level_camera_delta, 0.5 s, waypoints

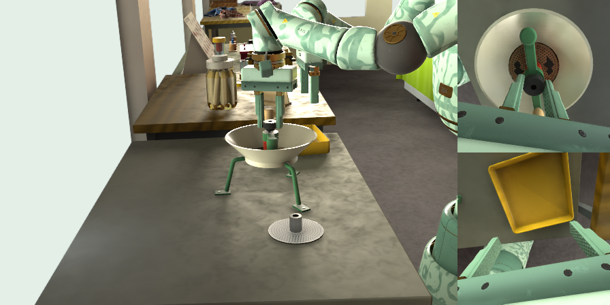R 200 343 1456, 0 100 0, -8 0 100, 110. L 74 331 1155, 0 100 0, -94 0 35, 30. Base. Camera 494, -2 32 95, 100 5 0

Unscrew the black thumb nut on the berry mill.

R501500500500500500500 L501500500500487500470 B500500500
